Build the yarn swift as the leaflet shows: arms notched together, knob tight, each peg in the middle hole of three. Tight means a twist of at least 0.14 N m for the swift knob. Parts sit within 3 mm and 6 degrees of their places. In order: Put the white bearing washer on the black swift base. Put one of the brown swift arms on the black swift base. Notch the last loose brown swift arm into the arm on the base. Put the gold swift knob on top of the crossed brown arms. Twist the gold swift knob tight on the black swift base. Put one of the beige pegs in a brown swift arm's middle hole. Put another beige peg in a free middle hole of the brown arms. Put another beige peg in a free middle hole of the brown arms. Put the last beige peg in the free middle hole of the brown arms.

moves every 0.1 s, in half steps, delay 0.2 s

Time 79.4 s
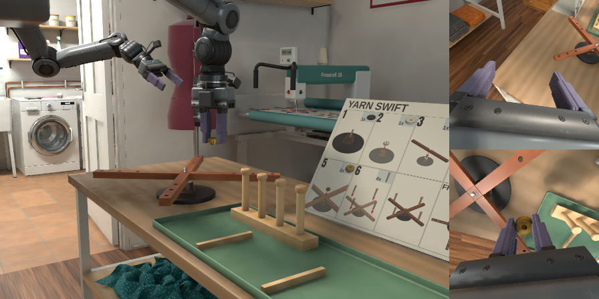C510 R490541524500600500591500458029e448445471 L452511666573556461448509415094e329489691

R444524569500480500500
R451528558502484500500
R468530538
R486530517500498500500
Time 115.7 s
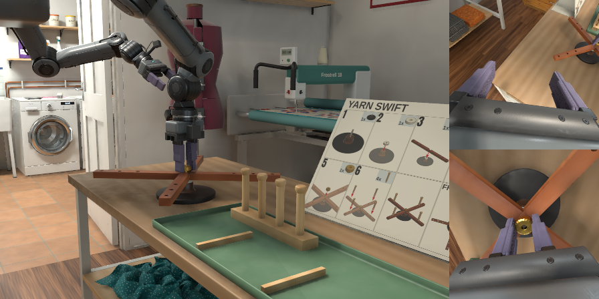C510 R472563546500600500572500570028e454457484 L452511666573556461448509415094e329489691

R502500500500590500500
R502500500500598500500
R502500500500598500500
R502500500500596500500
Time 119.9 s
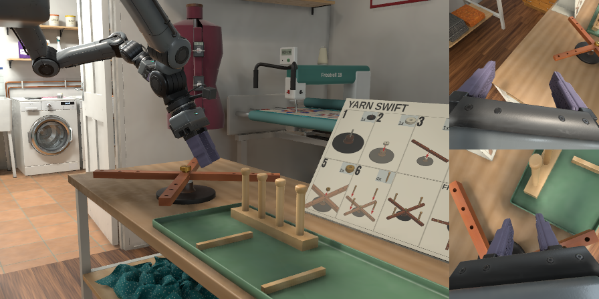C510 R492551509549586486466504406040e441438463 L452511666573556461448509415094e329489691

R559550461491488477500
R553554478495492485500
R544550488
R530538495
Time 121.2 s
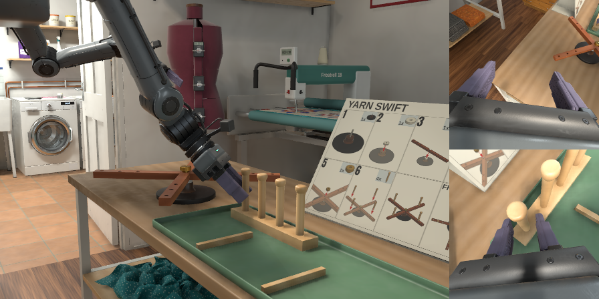C510 R510567495569571485479500402034e440452466 L452511666573556461448509415094e329489691

hold
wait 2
R500494500
R502480500
R502466500
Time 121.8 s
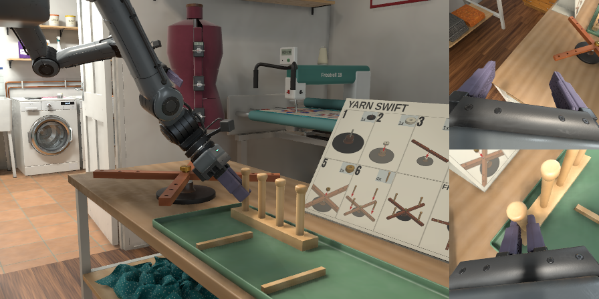C510 R510567495569571485479500402015e440452466 L452511666573556461448509415094e329489691

R500456500
R500464500
R500482500
hold
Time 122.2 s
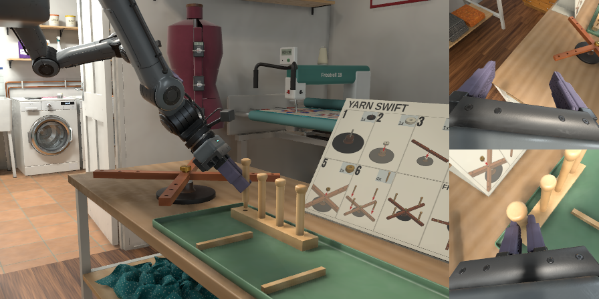C510 R510560495569571485479500402015e440446464 L452511666573556461448510415094e329489691

hold
hold
R493484519500494500500
R486468542500486500500
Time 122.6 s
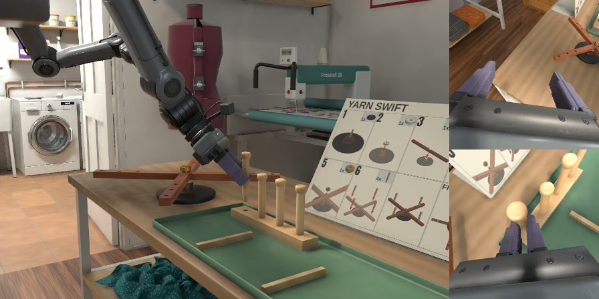C510 R510558495569571485479500402015e440444464 L452511666573556461448509415094e329489691

R476464564500480500500
R470468583500476500500
R465476594500474500500
R465482596500474500500
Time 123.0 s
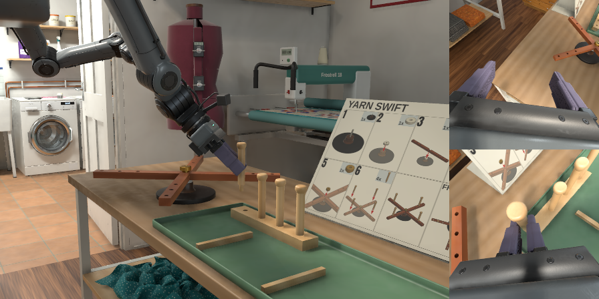C510 R507552503570571492488500401015e440440463 L452511666573556461448509415094e329489691

R465486596500474500500
R463488596500474500500
R463492596502474500500
R462494598502472500500
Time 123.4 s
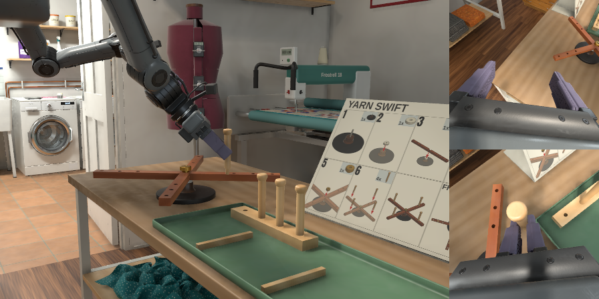C510 R499548524570572505508499400015e440442464 L452511666573556461448509415094e329489691

R462496598500472500500e508536518
R463498596500474500500e509540523
R463498596502474499500e508544527
R461502595500474500500
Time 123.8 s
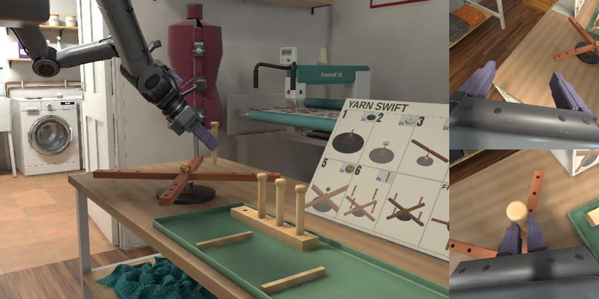C510 R491546546567572519528500404015e441450467 L452511666573556461448509415094e329489691

R463506592500476500500
R465508586500476500500
R472514563500482500500
R485518537502490500500
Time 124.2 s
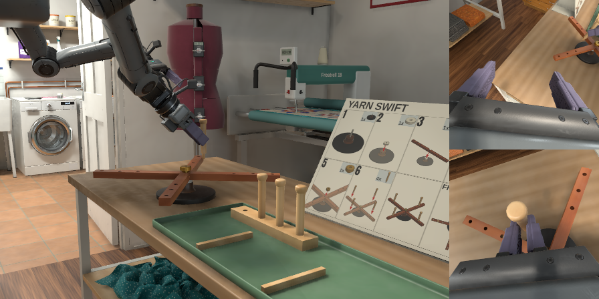C510 R483547567562571532546500411015e443460473 L452511666573556461448510415094e329489691

R494512515502494500500
hold
hold
R500500500
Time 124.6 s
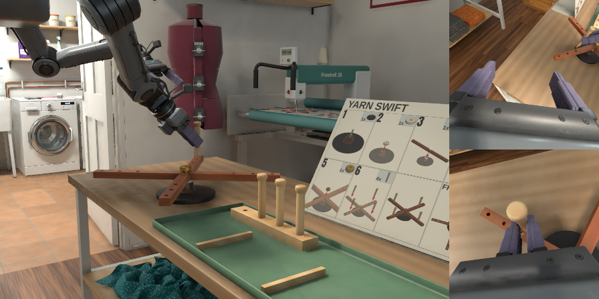C510 R479550576559571538554500416015e443466477 L452511666573556461448510415094e329489691

R499500506
R494502532
R492504558
R491506562
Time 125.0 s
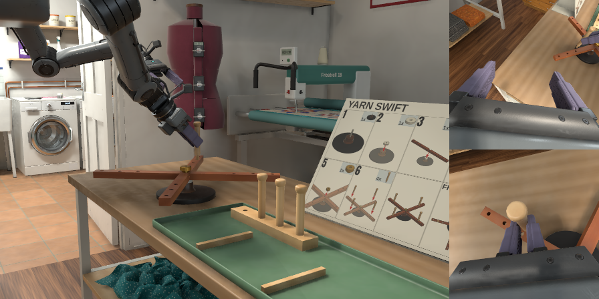C510 R479550577559571538555500416015e443466477 L452511666573556461448509415094e329489691

R492506550
R495506530
R498504518
hold
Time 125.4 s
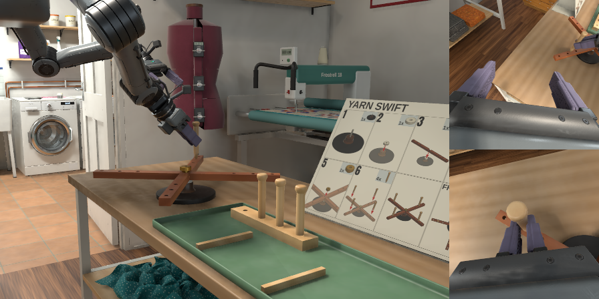C510 R477551589559571538554500416015e443474485 L452511666573556461448510415094e329489691

R500500502
hold
hold
R500502500
R500506500
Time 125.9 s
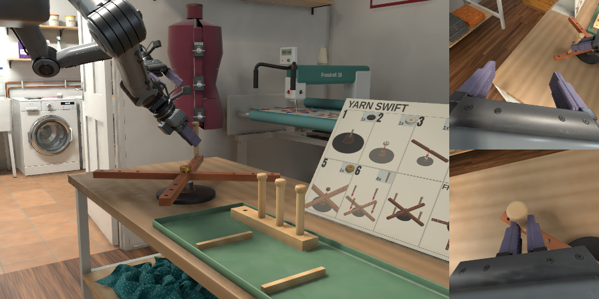C510 R477551591559571538554500416015e444476487 L452511666573556461448509415094e329489691

R500510500
R500514500
R498518500
R498520500
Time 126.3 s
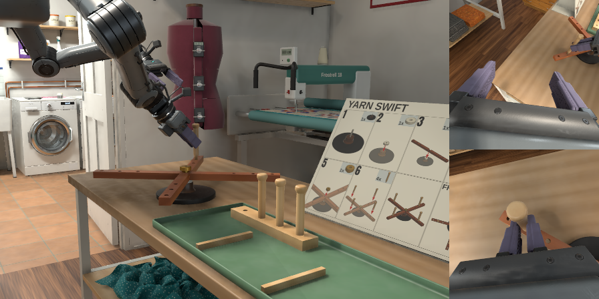C510 R477553591559571538554500416015e443477488 L452511666573556461448509415094e329489691

R500512500
hold
hold
hold
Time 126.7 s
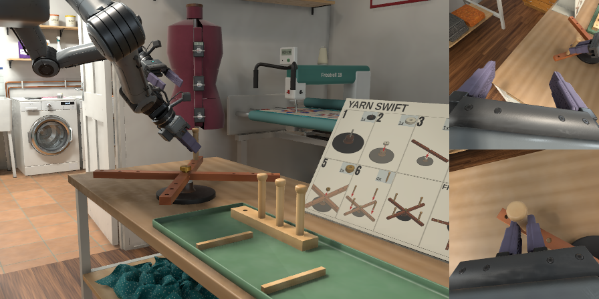C510 R477556591559571538554500416015e443478489 L452511666573556461448509415094e329489691

hold
hold
R502500500
hold
hold
hold
R500500500500500500525
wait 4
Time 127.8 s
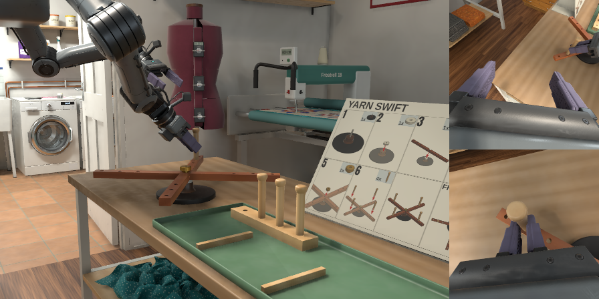C510 R477556591559571538554500416015e443478489 L452511666573556461448509415094e329489691

hold
hold
hold
R491490496
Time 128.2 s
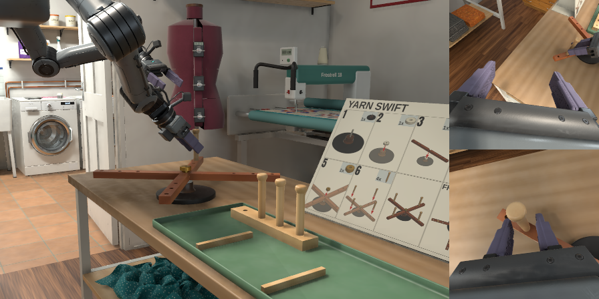C510 R477556591559571538554500416040e443478489 L452511666573556461448509415094e329489691

R477472486
R470460470
R471456450
R480460429500504500500
R497470409500508500500
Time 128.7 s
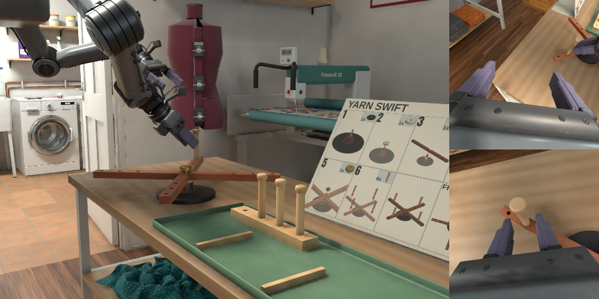C510 R473551588559571538554500416040e443475485 L452511666573556461448509415094e329489691

R514482398500512498500
R526492393500514498500
R532500394500516500500
R535504395500516500500
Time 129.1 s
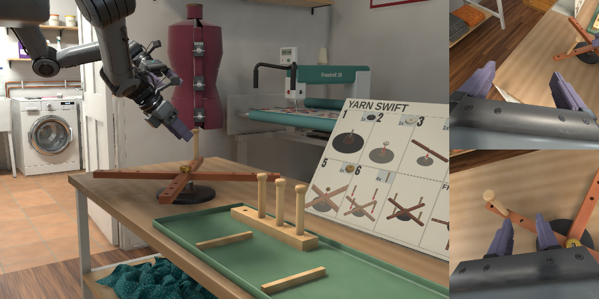C510 R472544569561571535550500413040e441461472 L452511666573556461448509415094e329489691

R539506396500516498500
R541510397500516498500
R543512399498514500500
R544514402498514500500
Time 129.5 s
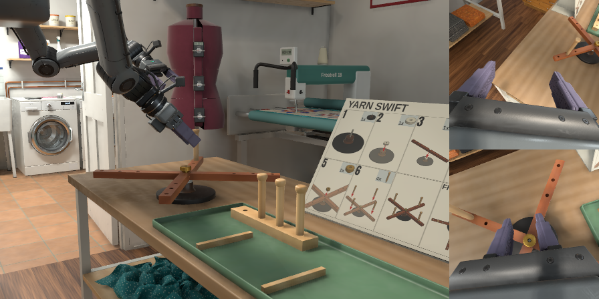C510 R479544546565571528539500408040e439447464 L452511666573556461448509415094e329489691

R547514400500516498500
R545518400500516498500
R546518402500516500500
R548520403500516500500
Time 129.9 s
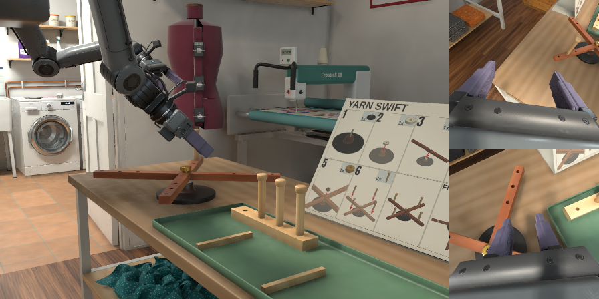C510 R489547523569570520528500404040e438437461 L452511666573556461448509415094e329489691

R550520405500516498500
R550524405500516500500
R549524409500516500500
R549524415499514498500
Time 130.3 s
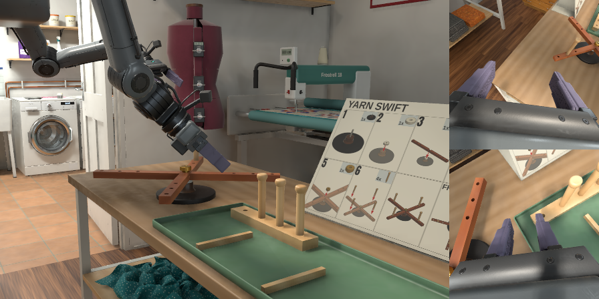C510 R499552502571569512516500401040e438435461 L452511666573556461448509415094e329489691

R546530437499510498500
R543536465500506500500
R542540489500504500500
R539542499
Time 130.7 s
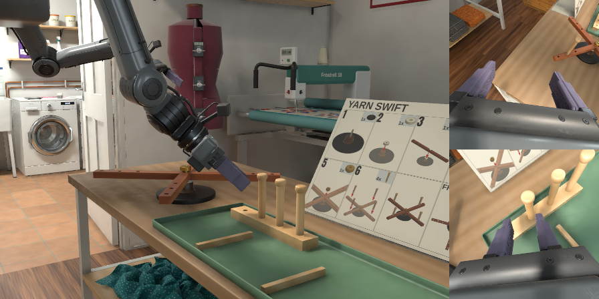C510 R510558484572569505507500400040e438439461 L452511666573556461448509415094e329489691

R528534503
R514516501
hold
hold
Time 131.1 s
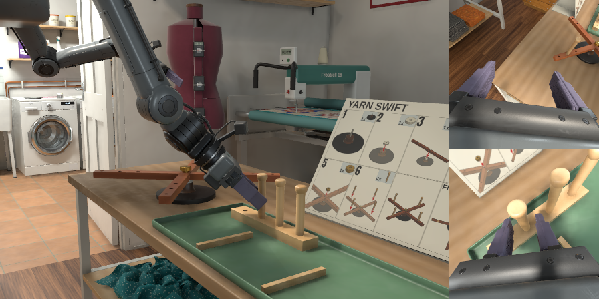C510 R518566482573569504505500400040e439449465 L452511666573556461448510415094e329489691

hold
R498500500500500500460
hold
hold
hold
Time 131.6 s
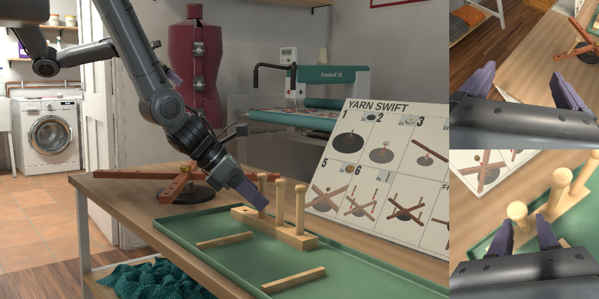C510 R518567482573569504505500400040e439450465 L452511666573556461448510415094e329489691

hold
hold
hold
hold
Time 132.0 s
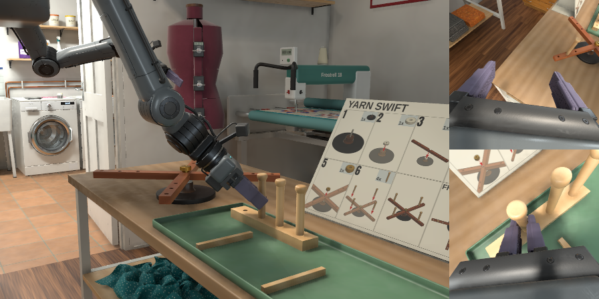C510 R518567482573569504505500400015e439450465 L452511666573556461448509415094e329489691

R502492500
R502480500
R500466500
R500456500
R500462500
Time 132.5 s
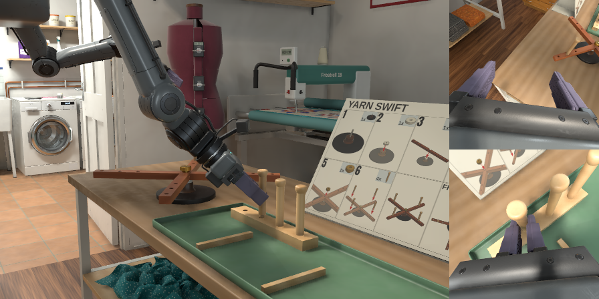C510 R519564482573569504505500400015e439448464 L452511666573556461448509415094e329489691

R500482500
hold
hold
hold
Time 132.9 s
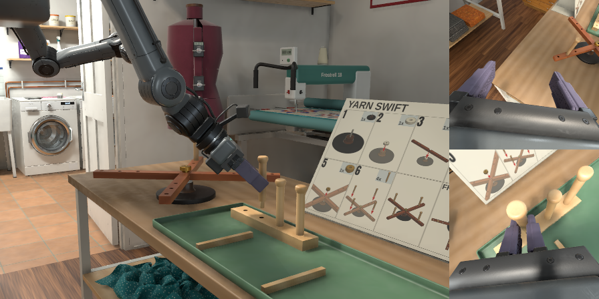C510 R519557482573569503505500400015e439441462 L452511666573556461448509415094e329489691

R498490526
R493478554
R492472576
R493472591
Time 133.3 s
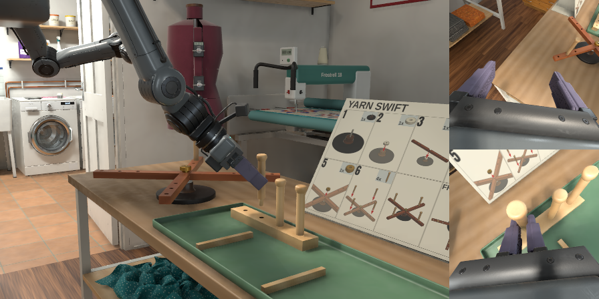C510 R518556486573569504505500400015e439441462 L452511666573556461448509415094e329489691

R491472599
R488474600
R489482596
R491488588
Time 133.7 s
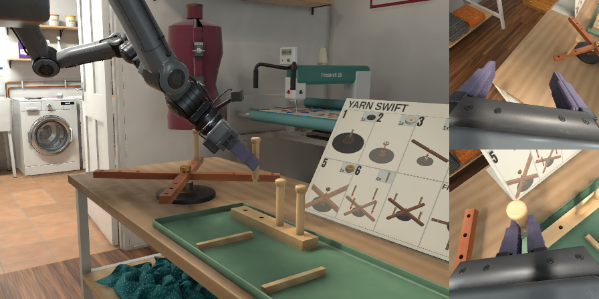C510 R516550506573569503505500400015e440440463 L452511666573556461448510415094e329489691

R495500565e514524518
R497512536e511522515
R500510516
hold
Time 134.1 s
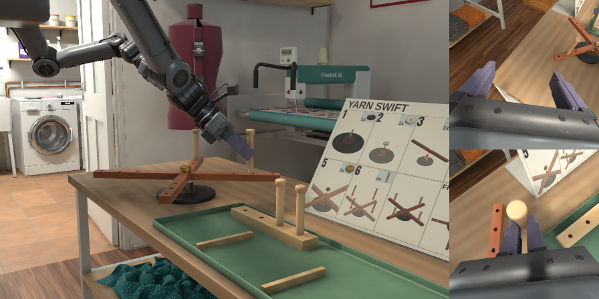C510 R514549523573569504505500400015e442445466 L452511666573556461448510415094e329489691

hold
hold
R508502537
R513504573
R516506580
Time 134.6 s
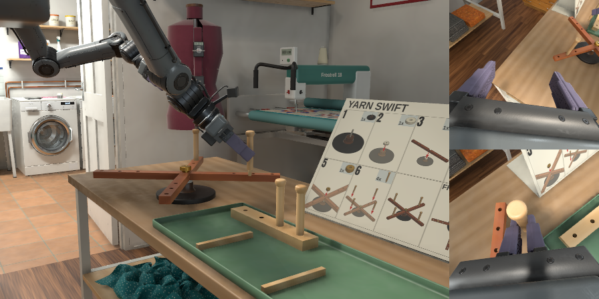C510 R514550524573569504505500400015e443447467 L452511666573556461448510415094e329489691

R512506561
R508504537
R505502522
R502502511
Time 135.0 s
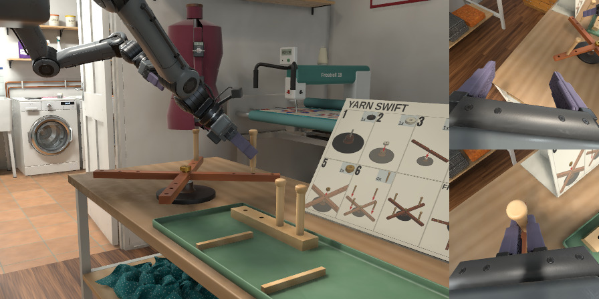C510 R517551539573569503505500400015e446456474 L452511666573556461448510415094e329489691

hold
hold
hold
R500502498
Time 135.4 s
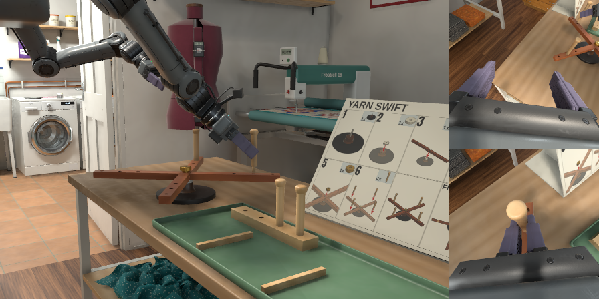C510 R518551542573569503505500400015e446458475 L452511666573556461448510415094e329489691

R500506498
R500510500
R500514500
R500518500
R500520500
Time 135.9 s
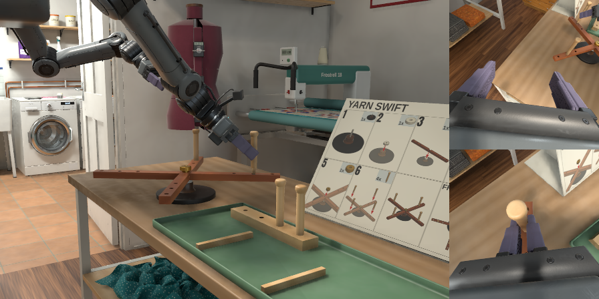C510 R518553541572569503505500400015e446459476 L452511666573556461448509415094e329489691

R500512500
hold
hold
hold
